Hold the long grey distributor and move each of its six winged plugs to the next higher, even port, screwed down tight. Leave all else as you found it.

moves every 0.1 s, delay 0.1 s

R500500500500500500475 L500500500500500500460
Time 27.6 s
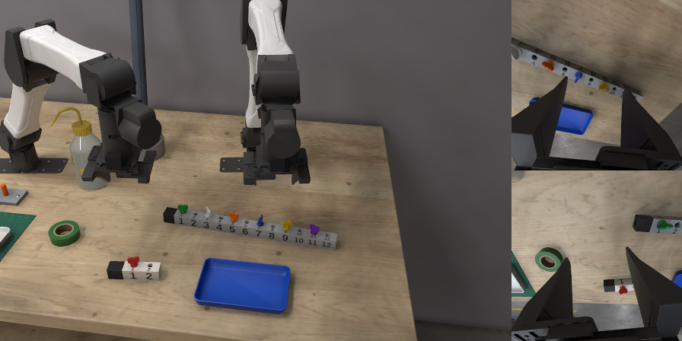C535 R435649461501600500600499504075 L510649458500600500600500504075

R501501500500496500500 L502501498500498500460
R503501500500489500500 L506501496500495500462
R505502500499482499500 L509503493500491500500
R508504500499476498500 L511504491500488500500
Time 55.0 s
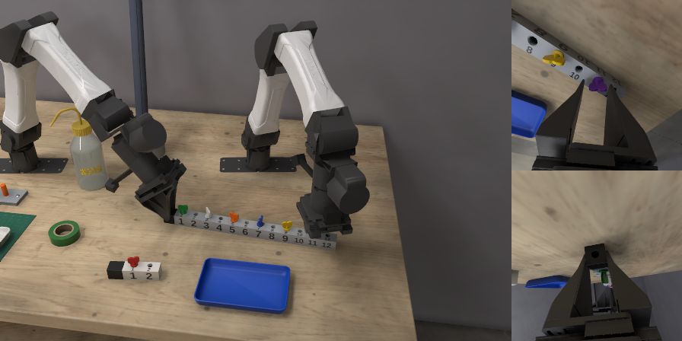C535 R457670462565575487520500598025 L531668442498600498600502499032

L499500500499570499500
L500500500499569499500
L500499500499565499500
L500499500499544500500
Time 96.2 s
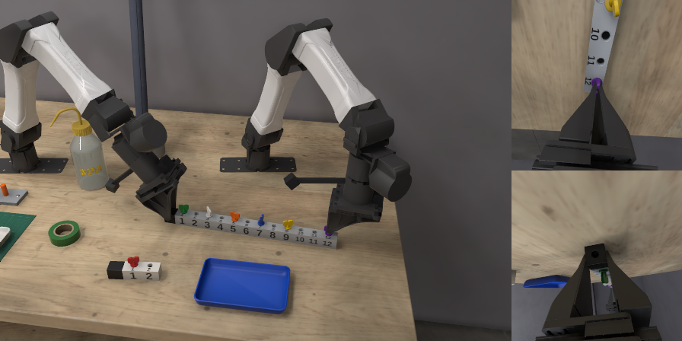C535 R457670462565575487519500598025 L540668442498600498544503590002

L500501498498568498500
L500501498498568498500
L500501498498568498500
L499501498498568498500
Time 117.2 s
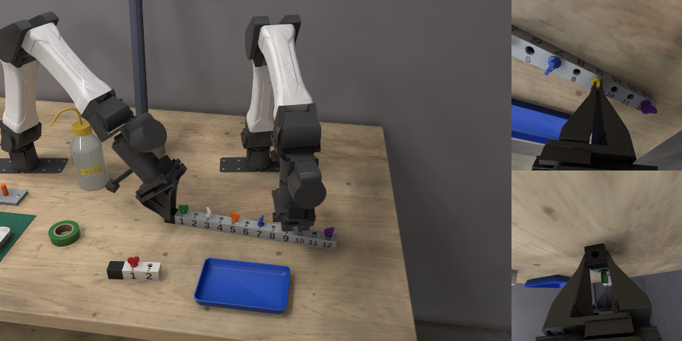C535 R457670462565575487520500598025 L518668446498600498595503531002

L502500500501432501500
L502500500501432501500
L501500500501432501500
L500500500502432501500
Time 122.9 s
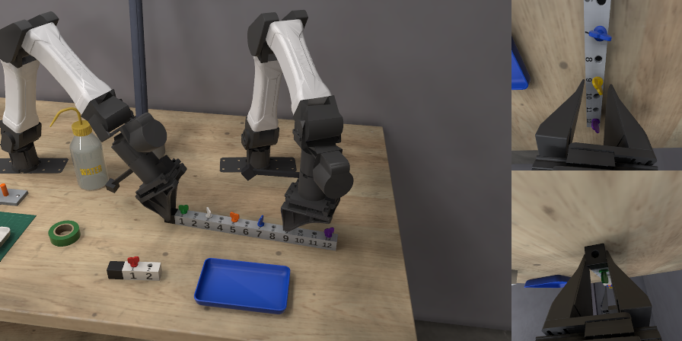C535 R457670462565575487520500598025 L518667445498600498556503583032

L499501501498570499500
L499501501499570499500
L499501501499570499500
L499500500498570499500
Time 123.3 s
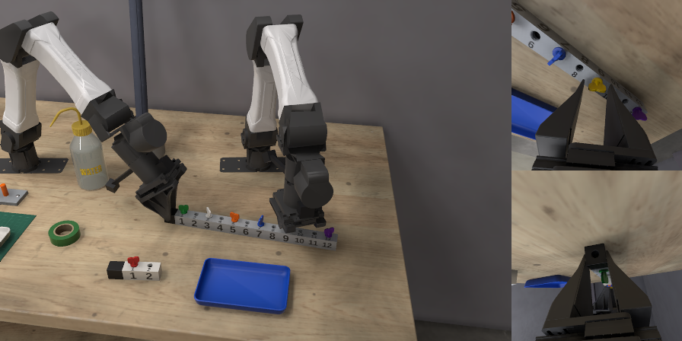C535 R457670462565575487520500598025 L518667446497600498600503507032

L499500501498570499500
L499500501498569499500
L500500501499569499500
L501500500498564499500
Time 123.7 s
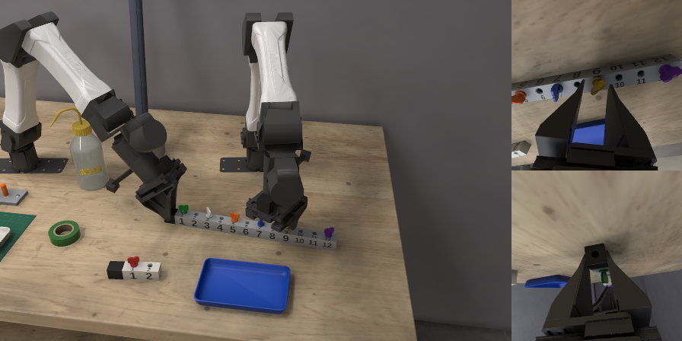C535 R457670462565575487520500598025 L517667446497600499568501426032

L501500500499544499500
L500500500499520500500
hold
hold
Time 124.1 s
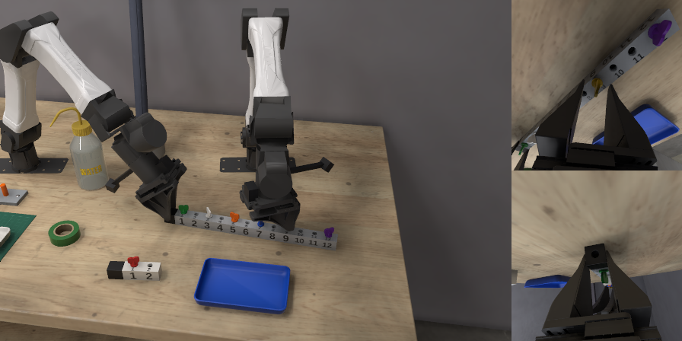C535 R457670462565575487520500598025 L518668446497600499535500406032

L500500499500499500468
L500500498500493500500
L500500498500473500500
L499500498501451500500
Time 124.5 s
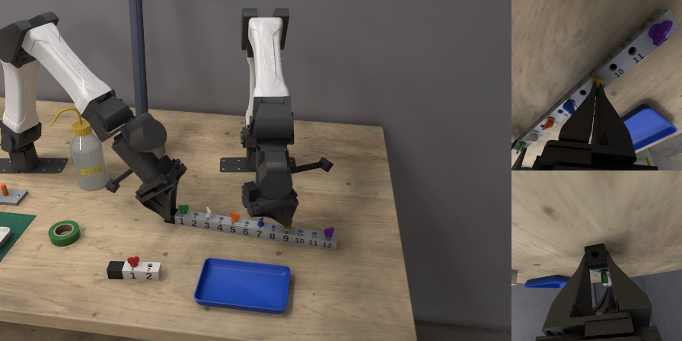C535 R457670462565575487520500598025 L518668446497600499546500411003

L499500498501437501500
L500500498501432501500
L500500499501431501500
L500500499501432501500
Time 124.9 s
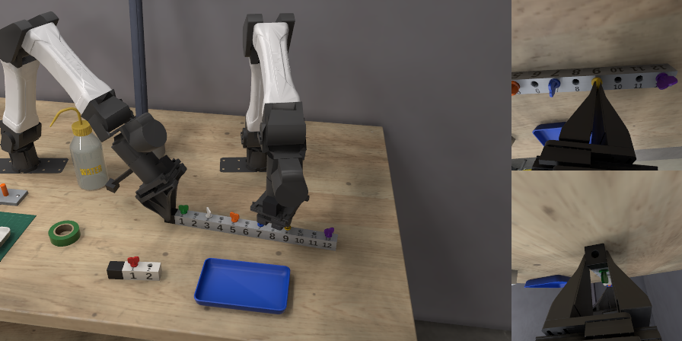C535 R457670462565575487520500598025 L518667446498600499597502476002

L501500499501432501500
L501500499501432502500
L501500499502431502500
L501500500502431501500
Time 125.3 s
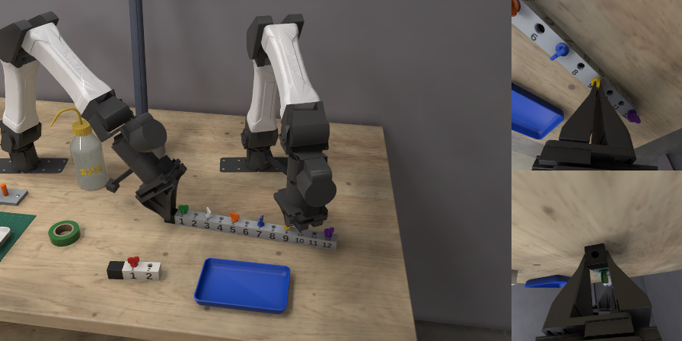C535 R457670462565575487520500598025 L518667446497600498580503559002

L501500500502431501500
L500500500501432501500
L500500499501432501500
L499501499502435501500
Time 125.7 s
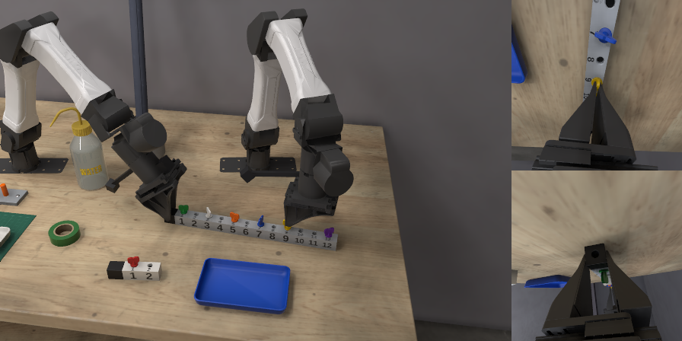C535 R457670462565575487520500598025 L518667446498600498505502600002

L499501499501456501500
L499501499500479501500
hold
hold
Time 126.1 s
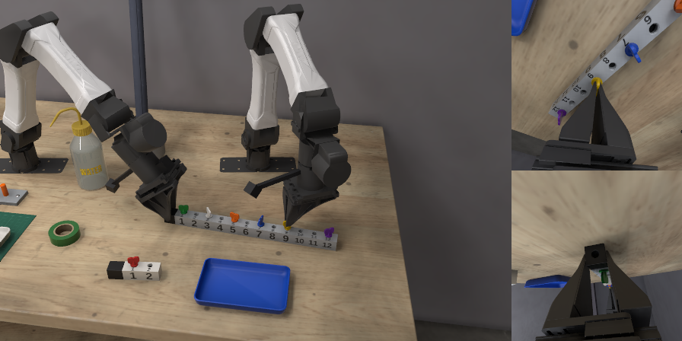C535 R457670462565575487520500598025 L518667446498600498466501594002

L500500499499524500530
L501500499499549500500
L501500499498565500500
L500500499498569499500
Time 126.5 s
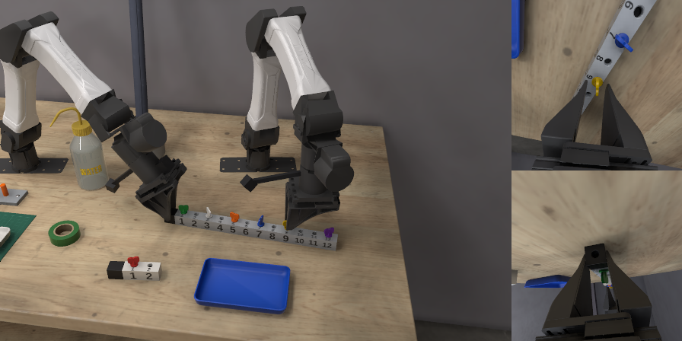C535 R457670462565575487520500598025 L518667445498600498515502599032

L499501500498570499500
L499501500499569499500
L499501500499569499500
L499500500499570499500
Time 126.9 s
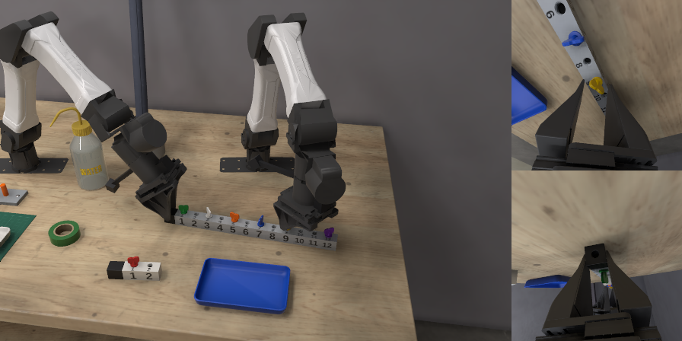C535 R457670462565575487520500598025 L518667445498600498587503550032

L499500500498570499500
L499500500498570499500
L498501501499569499500
L499501501499568499500
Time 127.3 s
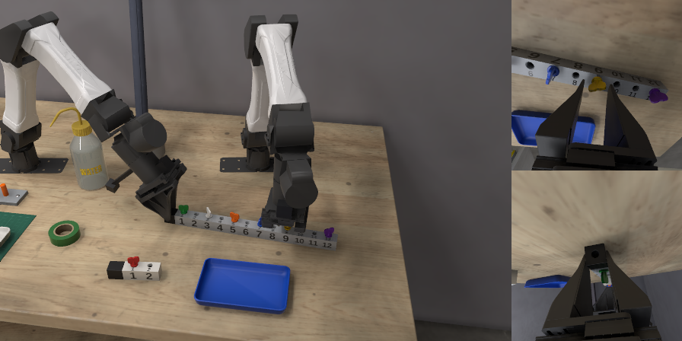C535 R457670462565575487520500598025 L517667446498600498593502463032

L500501500499569499500
L501500500498565499500
L500500500499545500500
L500500500499521500500
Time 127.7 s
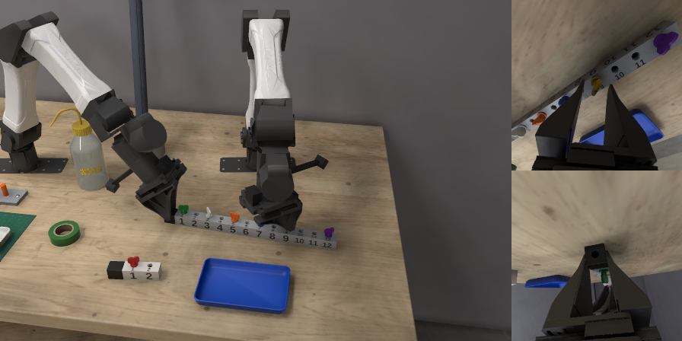C535 R457670462565575487520500598025 L517667446497600499543500410032

L500500499
hold
L500500500500500500468
hold
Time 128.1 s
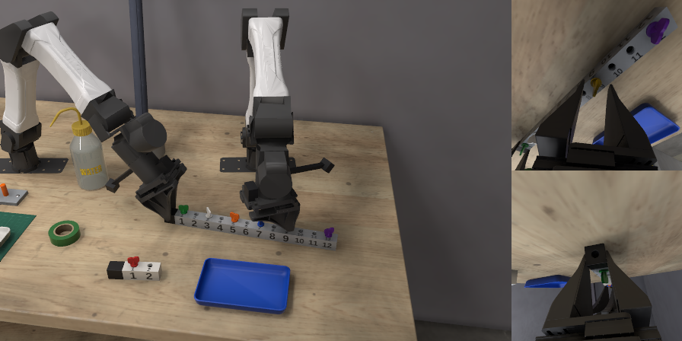C535 R457670462565575487520500598025 L518667446497600499534500406031

hold
hold
L500500499500496500500
L500499499500476500500
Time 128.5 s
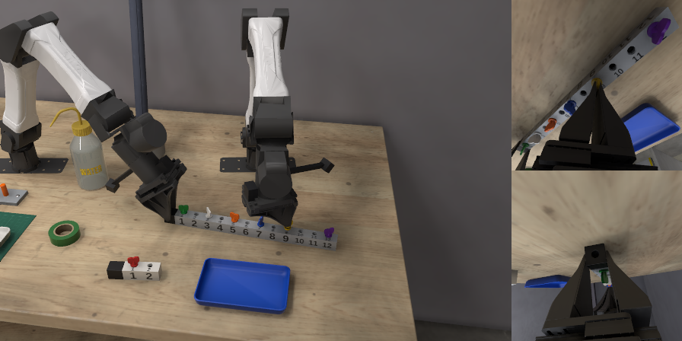C535 R457670462565575487520500598025 L517668446497600499535500406002

L499499498501455500500
L499499498501440501500
L499499498501435501500
L500499499501435501500
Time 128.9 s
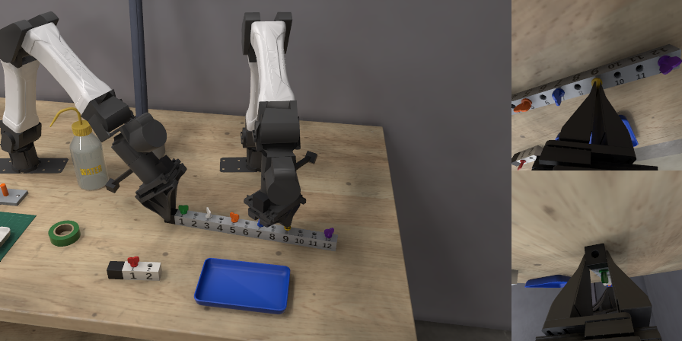C535 R457670461565575486520500598025 L518667446497600499586502449002

L501499499501435501500
L501499500501435501500
L501499500501435501500
L501499500502434501500
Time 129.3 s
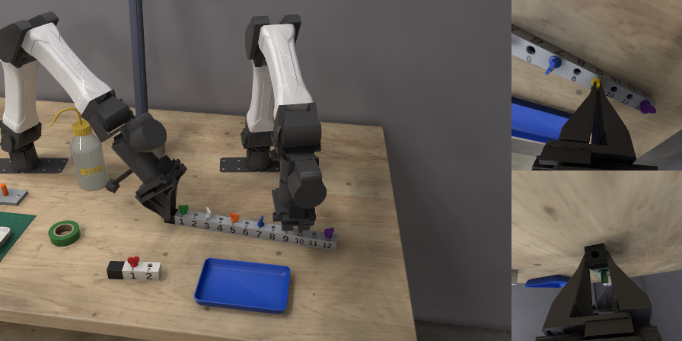C535 R457670461565575486520500598025 L518667446498600498595503530002

L501499500502435501500
L501499500501435501500
L501500500501434501500
L501500501501435501500
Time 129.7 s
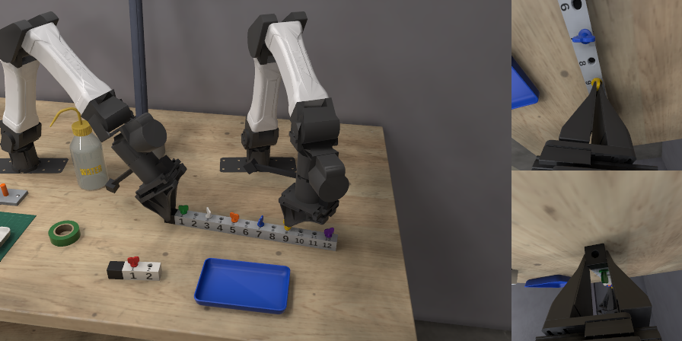C535 R457670461565575486520500598025 L518667445498600498550503587002

L501499501502435501500
L500499500502435502500
L499499499501438502500
L499500499501458501500
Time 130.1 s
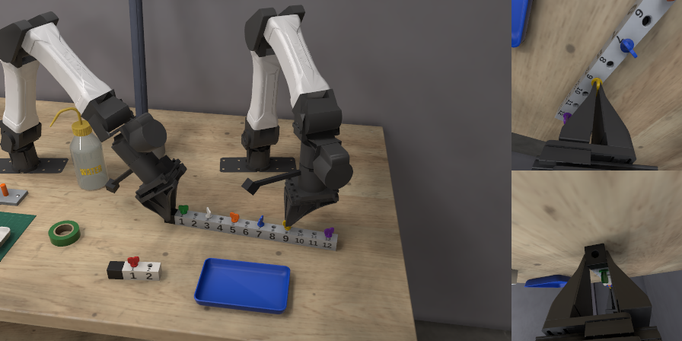C535 R457670461565575486520500598025 L518667445498600498469501595002

L500500500500480500500
hold
L500500500500499500500
hold
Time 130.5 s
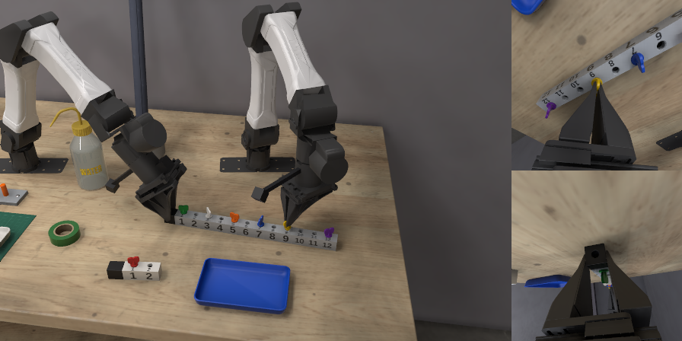C535 R457670461565575486520500598025 L518667445498600498445500583002

L500499499
L500497500
L501495500
L502494500
L504494499
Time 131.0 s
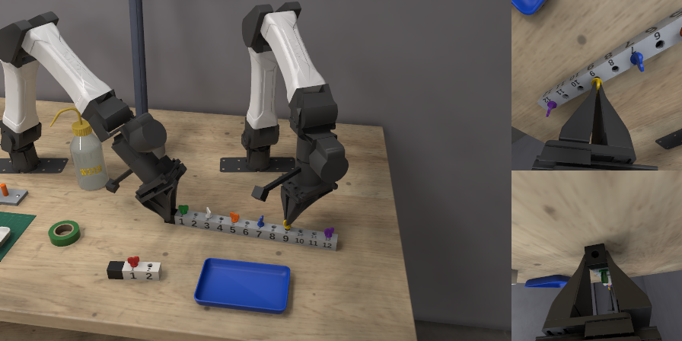C535 R457670461565575486520500598025 L518665445498600498444500583002

L511496498
L518498496
L518502496
L514505498
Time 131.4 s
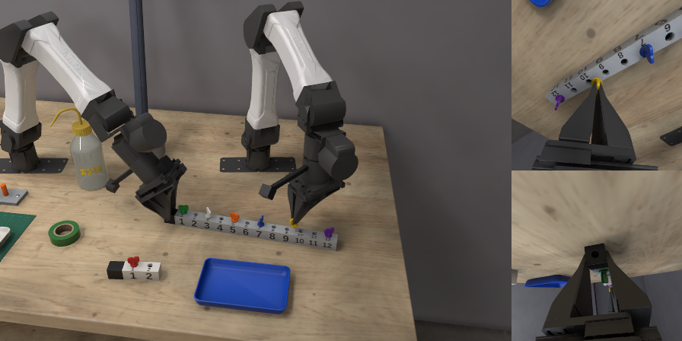C535 R457670461565575486520500598025 L523664444498600498444501583002

hold
L503502499
hold
hold
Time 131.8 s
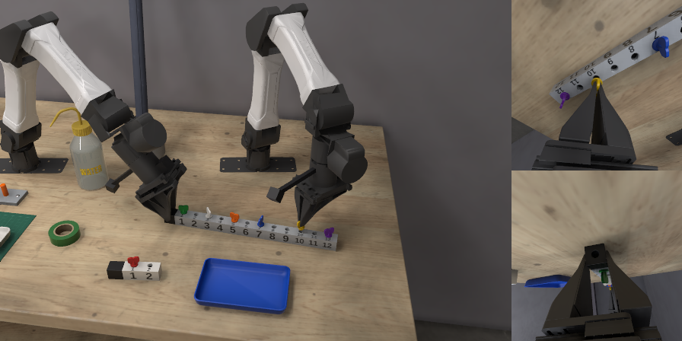C535 R457670461565575486520500598025 L525665444498600498444500583002

L500502500
L500503499
L500504500
L500504500500504500500
L500503500499524499500
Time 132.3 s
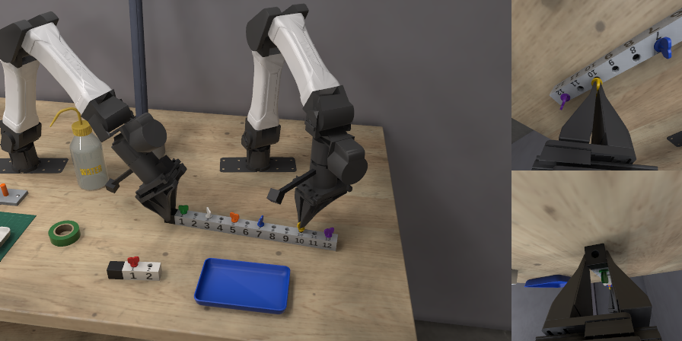C535 R457670461565575486520500598025 L525666444498600498445500583002

L502502500499548499500
L501502500499564499500
L502502500499569499500
L501502500498569498500
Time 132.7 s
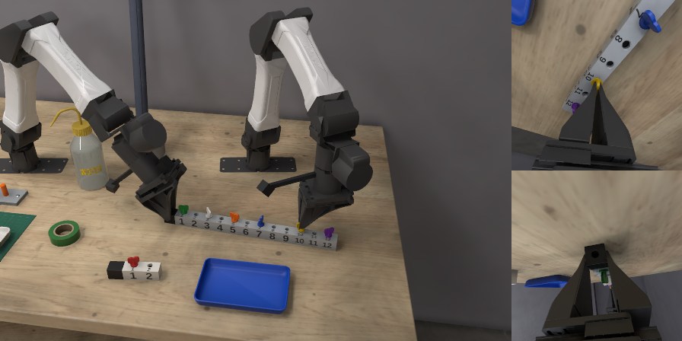C535 R457670461565575486520500598025 L525667444497600498502502600002

L501502500498569498500
L501502500498569498500
L501502500499569498500
L500501499499569498500
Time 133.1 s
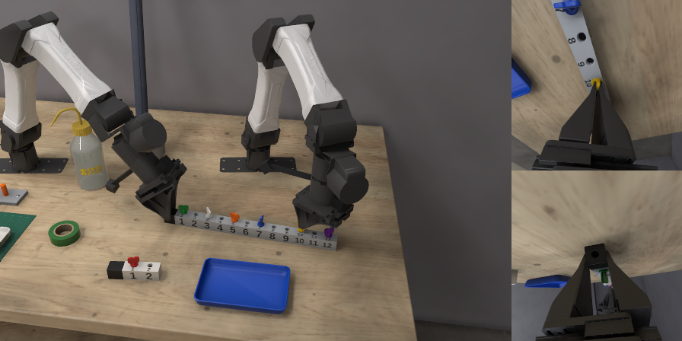C535 R457670461565575486520500598025 L525667444497600498579504561002

L500501499499570498500
L500501499498569499500
L499502500498569499500
L500501500498570499500
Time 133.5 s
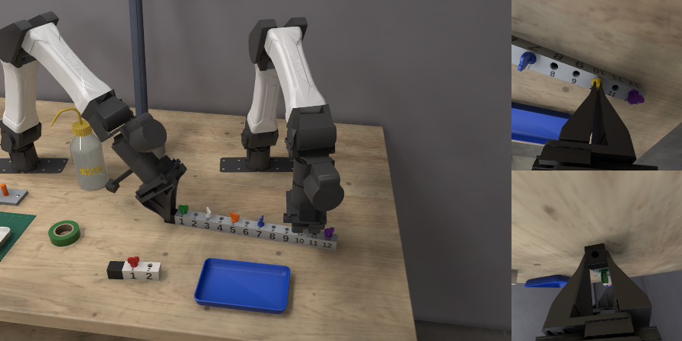C535 R457670461565575486520500598025 L525667444497600498597502476002

L500501501498566499500
L500501501499545500500
hold
L500501500500505500500
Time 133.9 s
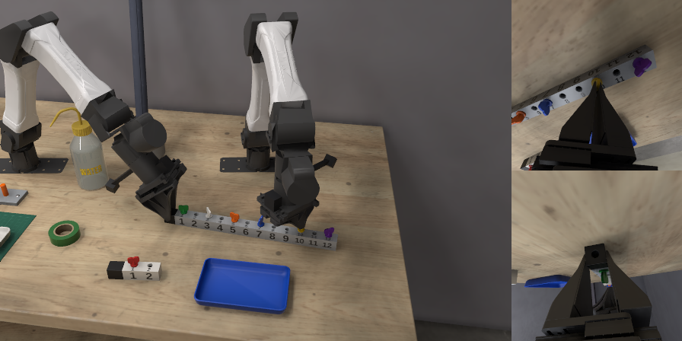C535 R457670461565575486520500598025 L525667444497600498557500418002

hold
L501500500500496500530
L500500500501476500500
L499499498501452500500
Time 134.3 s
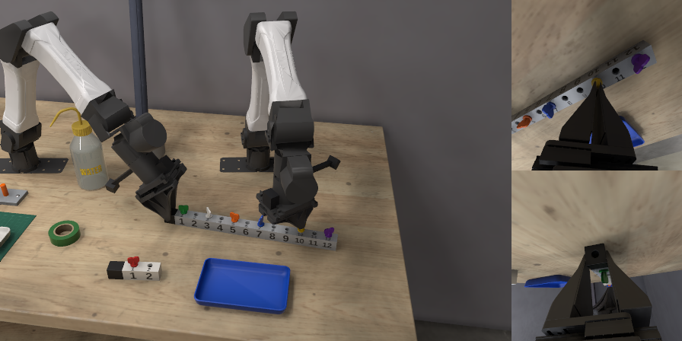C535 R457670461565575486520500598025 L525667444497600499560501420021

L500499498501437501500
L501499499502431501500
L501500500502431501500
L501500500502431501500
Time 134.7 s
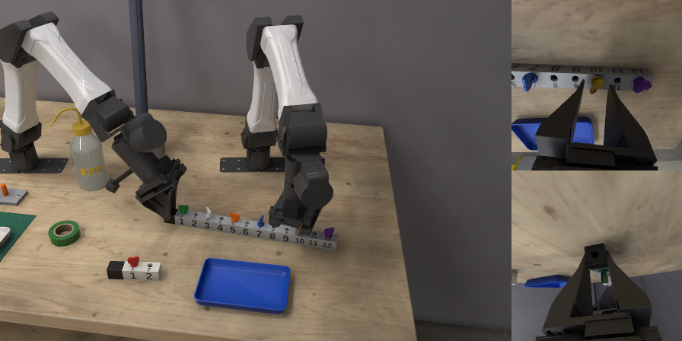C535 R457670461565575486520500598025 L525667444497600498599502486032

L501500500502430501500
L502499500502430501500
L502500500502430501500
L501500501501431501500
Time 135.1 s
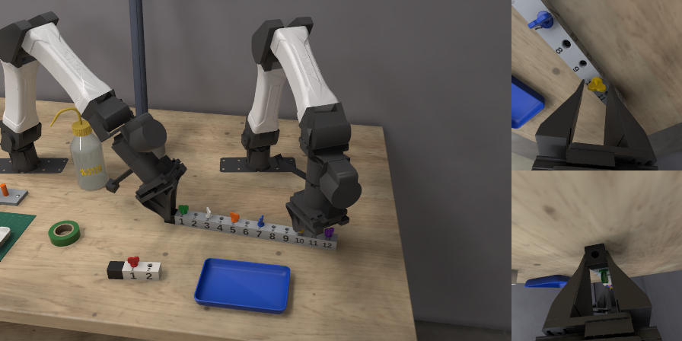C535 R457670461565575487520500598025 L525667444498600498572503569032

L501499501501431501500
L501499500501431501500
L500499499502431501500
L499500499502435501500
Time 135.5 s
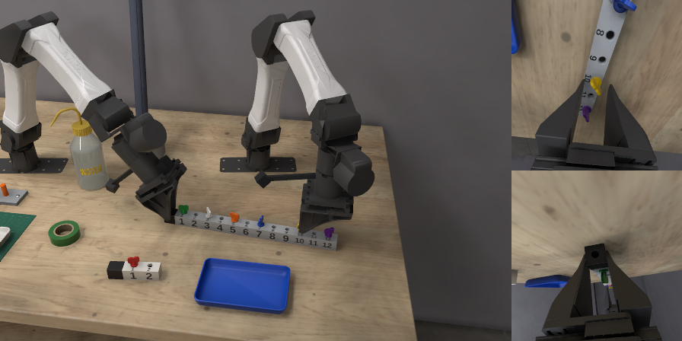C535 R457670461565575487520500598025 L526667444496600496488504599032

L500500499501456501500
L501500500500479500500
hold
hold
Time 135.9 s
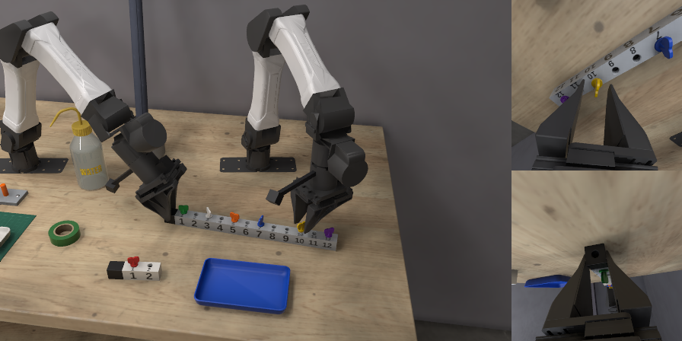C535 R457670461565575487520500598025 L525667444498600498445500583032

L500500500500501500468
L500500500499507500500
L501500500499527499500
L501501500499549499500
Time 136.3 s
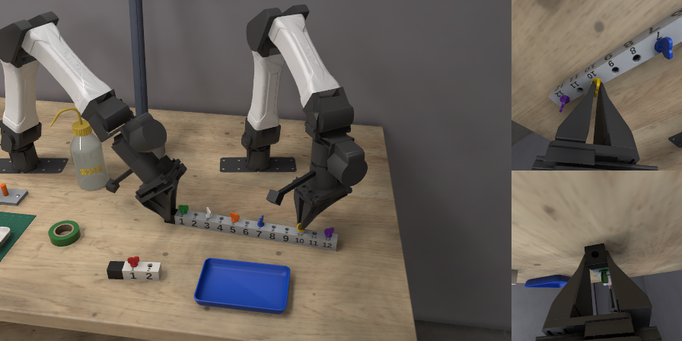C535 R457670461565575487520500598025 L525667444498600498447501585003

L502501500499564499500
L502501500498569498500
L501501500498569498500
L501501500498568498500
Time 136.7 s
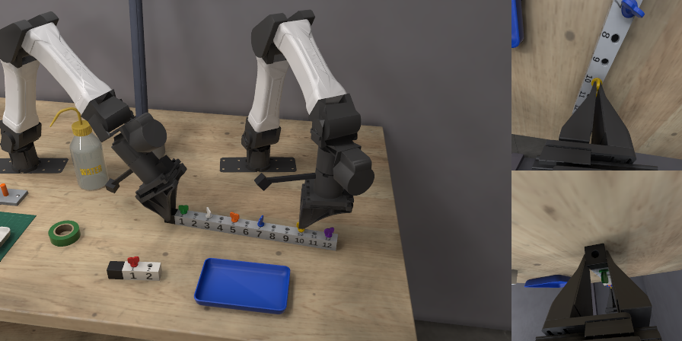C535 R457670461565575487520500598025 L525667444497600498527503596002

L501501500499569498500
L501502500499568498500
L501502500498568498500
L501501500498569499500
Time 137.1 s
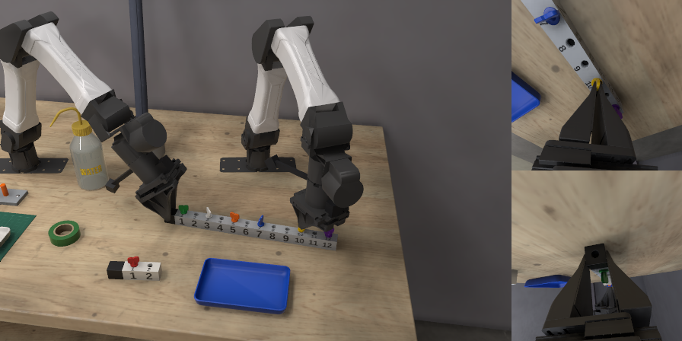C535 R457670461565575487520500598025 L525667444497600498591503540002

L500501500499569499500
L500501500499568498500
L501502500498568499500
L501502500498564499500
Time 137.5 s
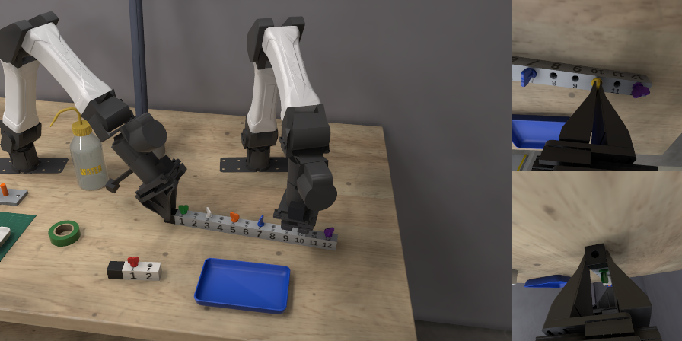C535 R457670461565575487520500598025 L525667444498600499589502454002

L501501500499544499500
L501501500499522499500
L501501500500506500500
hold
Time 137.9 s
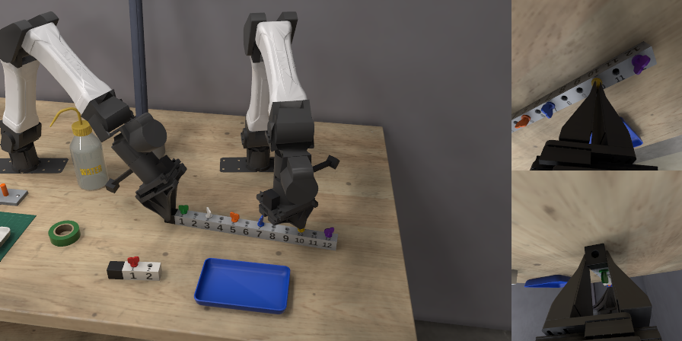C535 R457670461565575487520500598025 L525668444497600498556500417002

hold
L501500499500475500530
L500499499501450500500
L500499499502435501500
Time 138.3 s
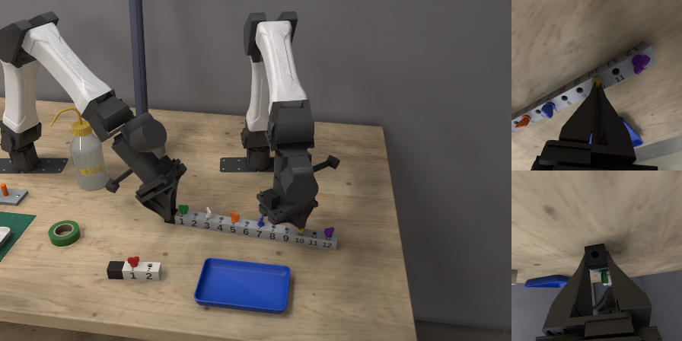C535 R457670461565575487520500598025 L525668444497600498570501429021

L500500499502432501500
L500500499502431501500
L501500499502431501500
L501499500501431501500
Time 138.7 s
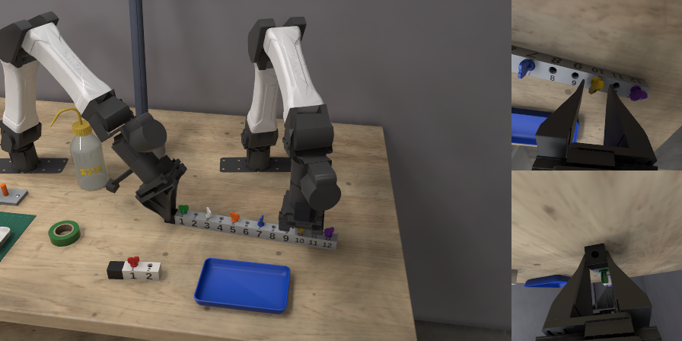C535 R457670461565575487520500598025 L525667444497600498600503509032

L502499500501431501500
L502499500502431501500
L502500500502431501500
L501500500501431501500
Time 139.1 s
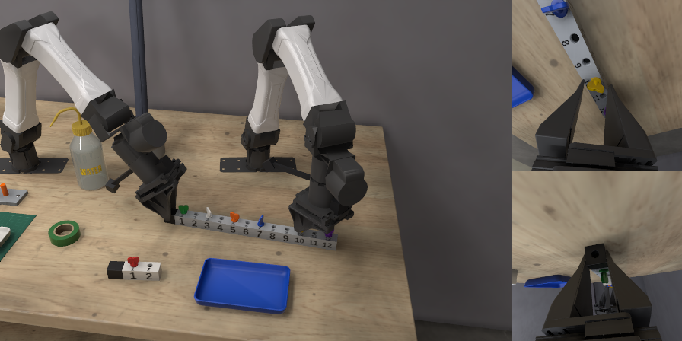C535 R457670461565575487520500598025 L526667444498600498555503583032

L501499500501431501500
L500499500501431501500
L499500499501434501500
L500500499501455501500
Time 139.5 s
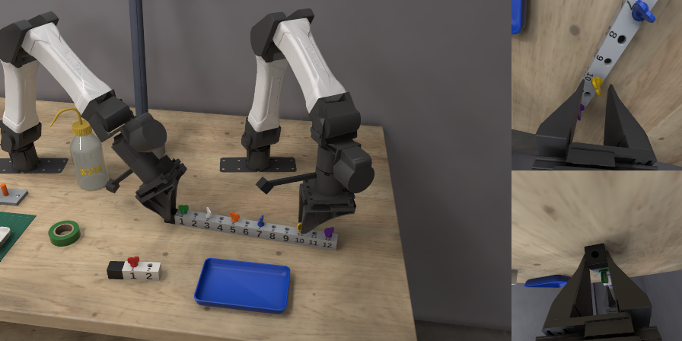C535 R457670461565575487520500598025 L525667444498600498470502595032

L501500500500479501500
L500500500500495500500
hold
L501500500500500500468
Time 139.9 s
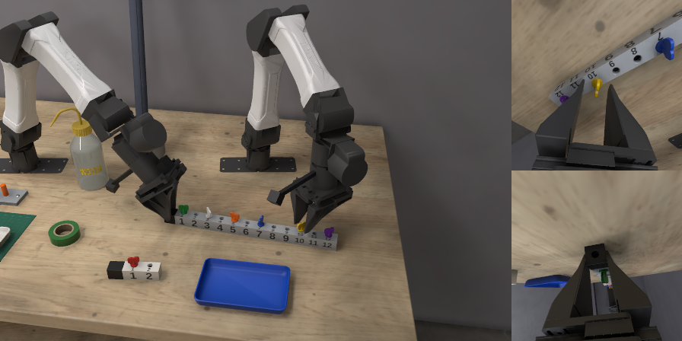C535 R457670461565575487520500598025 L525667444498600498444501583032

L501499500500501500500
L500500500500507500500
L501500500499527499500
L501500500499549499500
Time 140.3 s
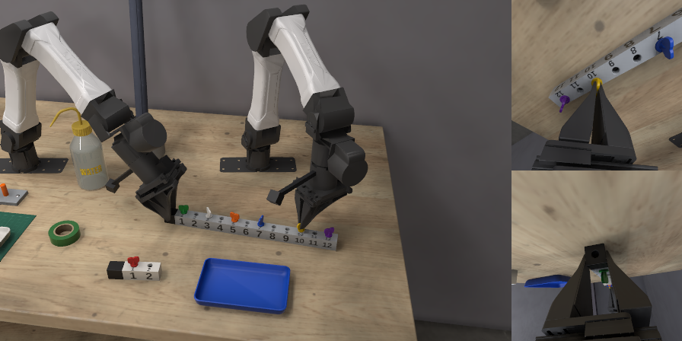C535 R457670461565575487520500598025 L526667444498600498449501586002

L501500500499563499500
L502501500498568499500
L501501500498569498500
L501501500498569498500
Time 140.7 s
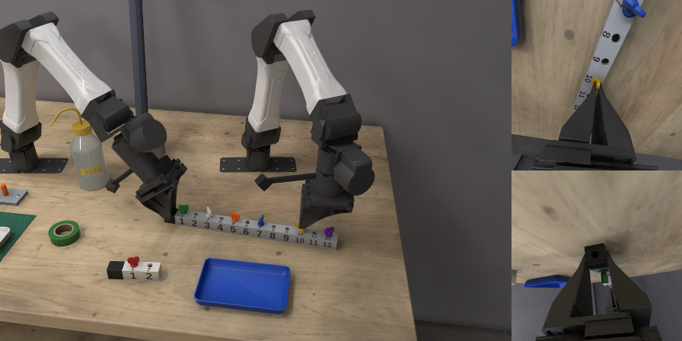C535 R457670462565575487520500598025 L525667444497600498515502599002

L501501499498569498500
L501501499498569498500
L501501499498569498500
L500501500498569499500
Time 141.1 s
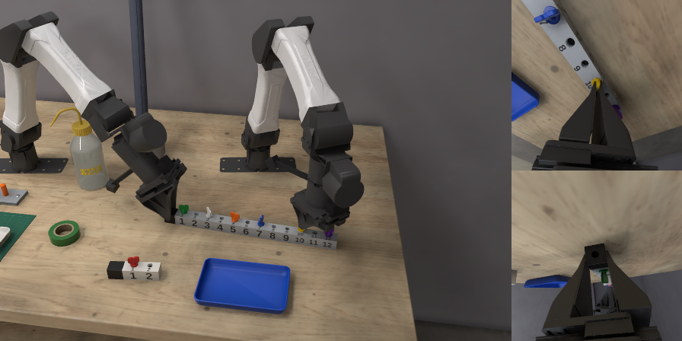C535 R457670462565575487520500598025 L525667444497600498586503550002

L500501500499568499500
L500501500498568498500
L501501500498568499500
L501501501498565499500
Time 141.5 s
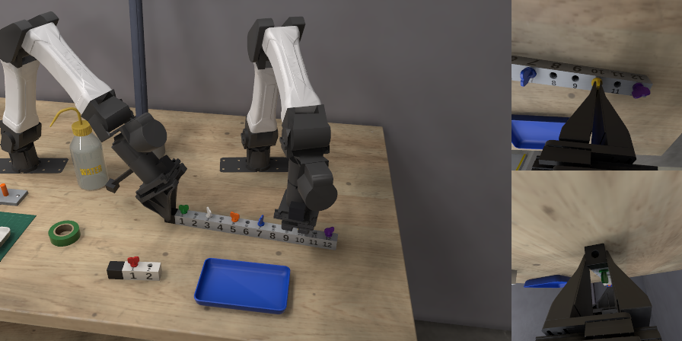C535 R457670462565575487520500598025 L525668445497600498589502455002

L501501500499545499500
hold
hold
hold
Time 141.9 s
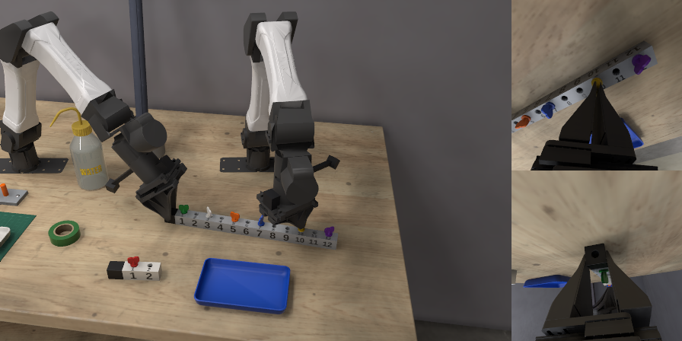C535 R457670462565575487520500598025 L525668445497600499557501418002

L501500499500476500530
L501499498501451500500
L500499498501434500500
L500499499501431501500
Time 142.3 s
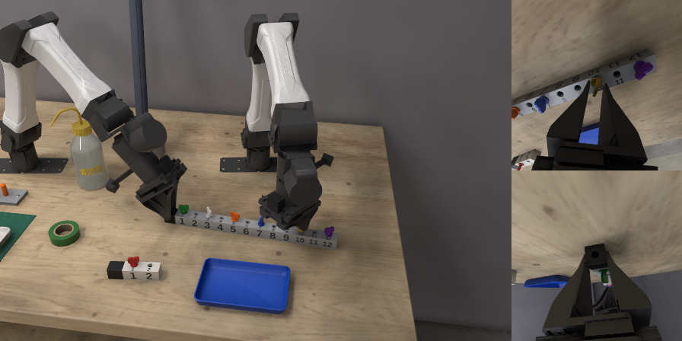C535 R457670462565575487520500598025 L525668444497600498584501445032

L501500499502431501500
L501500499502431501500
L501499500502431501500
L501499500501430501500
